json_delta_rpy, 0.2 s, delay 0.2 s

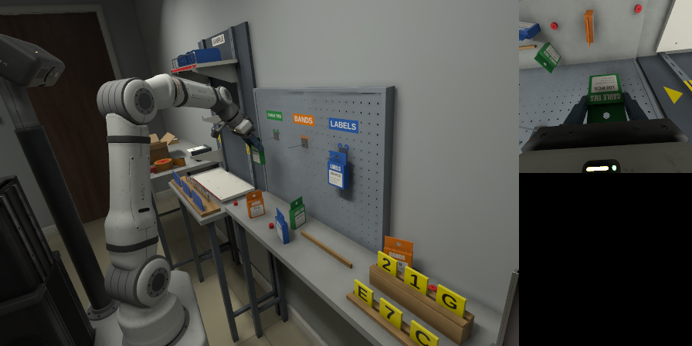R 517 349 264, 50 7 -86, -13 99 1, 63. Base. Camera 170 -624 543, 32 88 -35, 92 -38 -13

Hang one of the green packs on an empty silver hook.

{"arm": {"position": {"x": 14.2, "y": 1.6, "z": -0.3}, "rotation": {"roll": -0.5, "pitch": 0.1, "yaw": 0.0}, "grip": 0.55}}
